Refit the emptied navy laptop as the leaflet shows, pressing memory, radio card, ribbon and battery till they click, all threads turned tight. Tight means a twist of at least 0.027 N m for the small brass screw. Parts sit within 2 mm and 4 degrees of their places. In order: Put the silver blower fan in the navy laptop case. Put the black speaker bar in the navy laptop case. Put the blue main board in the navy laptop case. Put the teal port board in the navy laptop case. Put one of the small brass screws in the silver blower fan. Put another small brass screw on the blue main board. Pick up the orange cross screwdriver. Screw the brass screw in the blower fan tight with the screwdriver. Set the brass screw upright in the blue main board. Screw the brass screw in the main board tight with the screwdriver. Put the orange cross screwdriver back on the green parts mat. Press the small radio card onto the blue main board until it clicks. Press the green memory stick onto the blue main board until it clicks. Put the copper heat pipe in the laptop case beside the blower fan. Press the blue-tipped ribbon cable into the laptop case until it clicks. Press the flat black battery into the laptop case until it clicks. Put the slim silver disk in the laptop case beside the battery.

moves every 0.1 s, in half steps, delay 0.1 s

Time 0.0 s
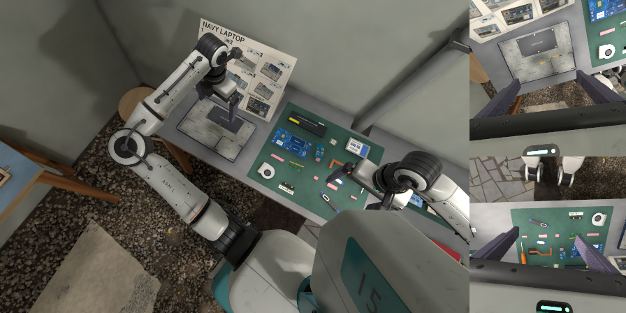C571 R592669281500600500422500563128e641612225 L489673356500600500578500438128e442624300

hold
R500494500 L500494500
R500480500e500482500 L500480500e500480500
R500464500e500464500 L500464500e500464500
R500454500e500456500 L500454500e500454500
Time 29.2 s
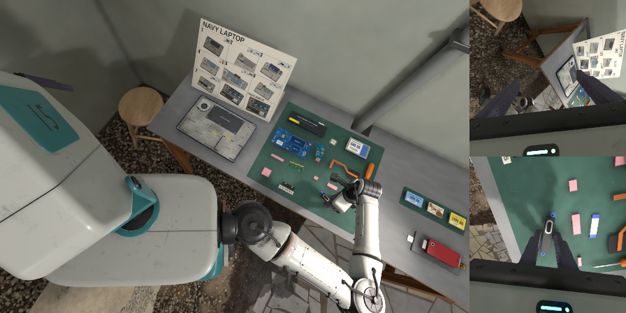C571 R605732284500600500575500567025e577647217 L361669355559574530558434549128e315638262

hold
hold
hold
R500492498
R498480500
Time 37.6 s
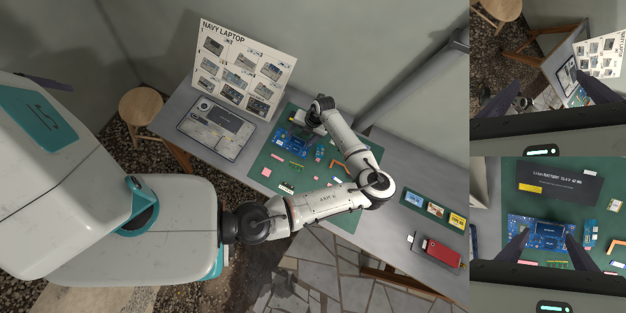C571 R576723350500600501588501452082e589634278 L361669355559574530558434549128e315638262

hold
R498500500500500498500
hold
R500500500
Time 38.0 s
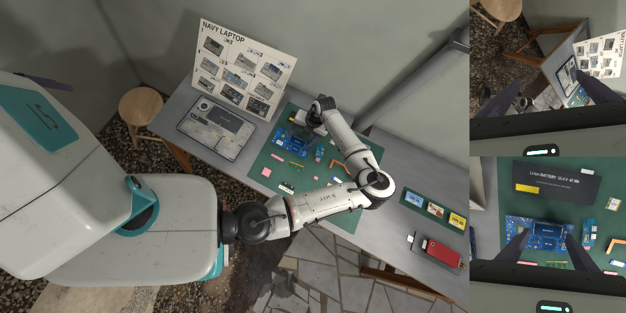C571 R576723350500600500588500452082e588634279 L361669355559574530558434549128e315638262

R500502500
R500512500
R500524500500500502500
R500526502
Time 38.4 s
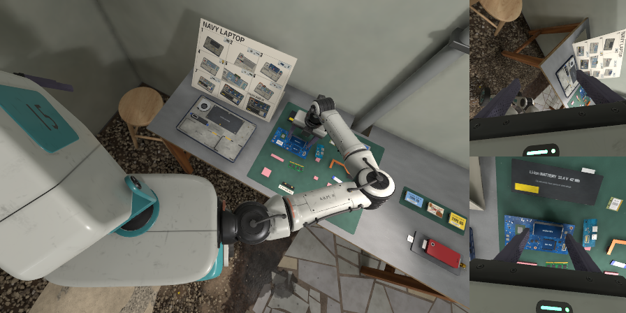C571 R577726350500600500588500452082e588635279 L361669355560574530558434549128e315638262

R500522500
R498516500
R500510500
hold
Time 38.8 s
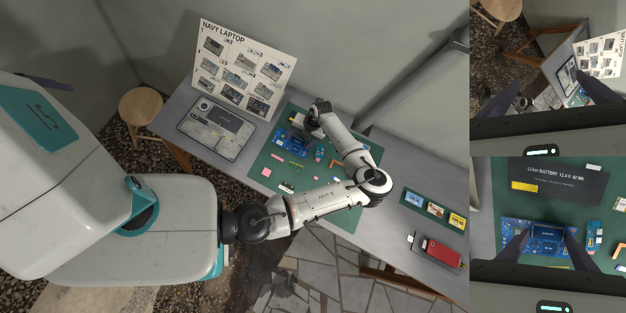C571 R576730350499600500588500452082e588635280 L361669355559574530558434549128e315638262

R500502500
R500500500500500500482
hold
hold
hold
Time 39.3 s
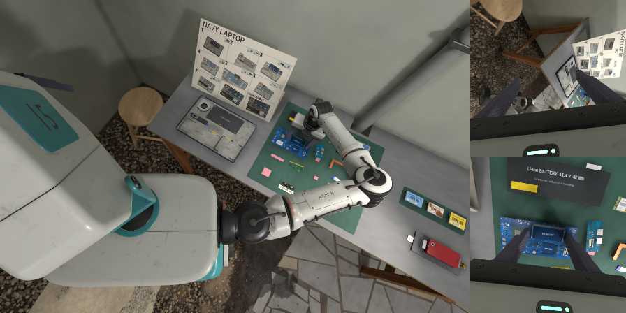C571 R576730350499600500588500452074e588635281 L361669355559574530558434549128e315638262

hold
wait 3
R500492500
R498478500
R494456498
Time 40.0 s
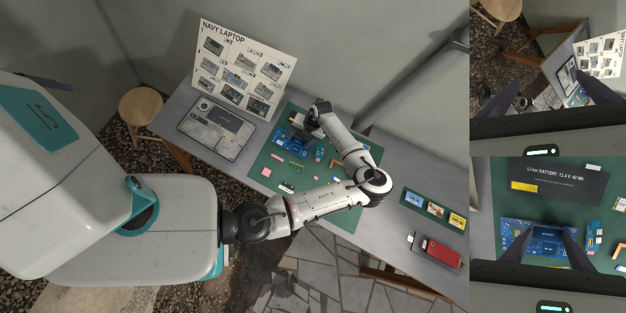C571 R576729350500600500588500452072e588635280 L361669355559574530558434549128e315638262

R484440495500502500500
R450456499
R415480507e490488527
R403496522e483484553
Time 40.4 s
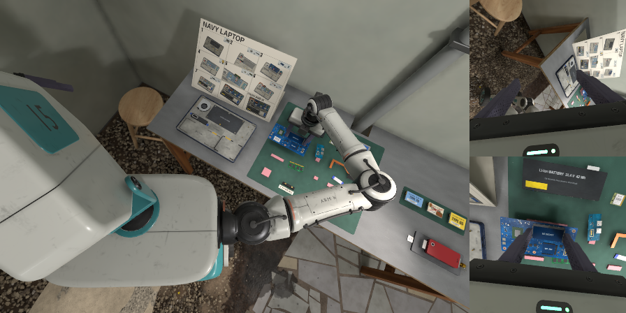C571 R569719349500600500587500451072e589634278 L361669355559574530558434549128e315638262

R402500536e476482567
R401500542500502502500
R403500545
R403500543
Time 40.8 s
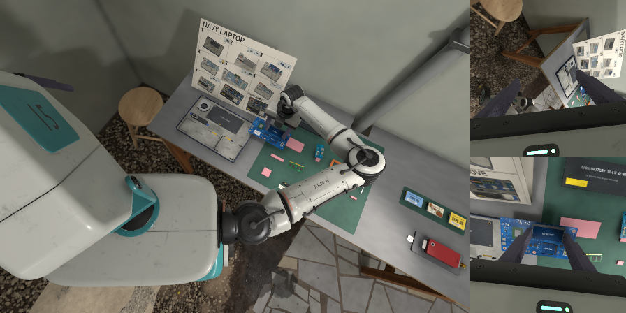C571 R547719357500600500587500450072e583631292 L361669355559575530558434549128e315638262

R403498543500502500500
R403498545
R405500545
R405500543e436498564
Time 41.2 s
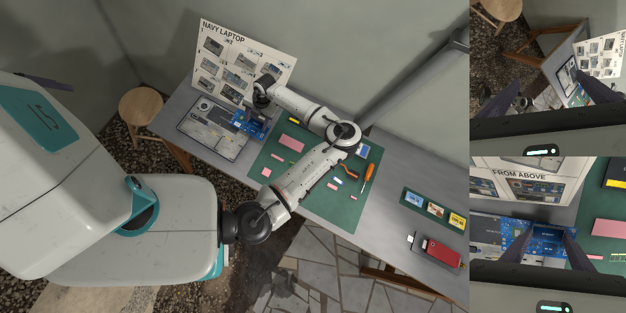C571 R526719367500600499586499449072e572630309 L361669355559575530558434549128e315638262

R405502543502502502500e432498560
R414508539e433502552
R426518534
R453528523
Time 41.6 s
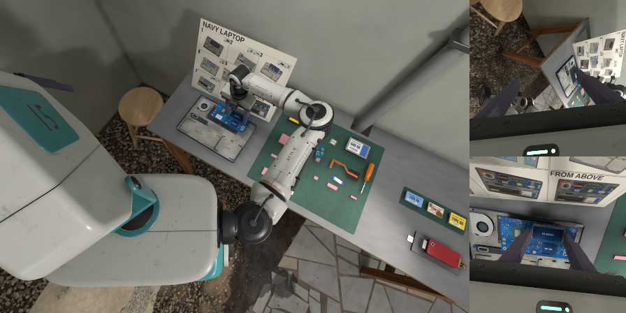C571 R506721376500600500586500449072e557630323 L361670355559575530558434549128e315638262

R477532511
R494522504
hold
hold
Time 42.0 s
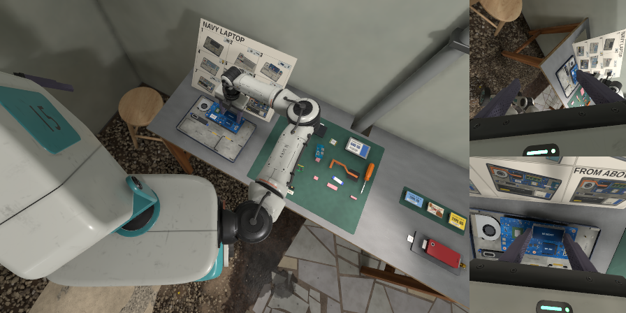C571 R501726378499600500586500449072e551633327 L361669355559574530558434549128e315639262

hold
R500504498500502500500
R498508496
R498510496
R500508498
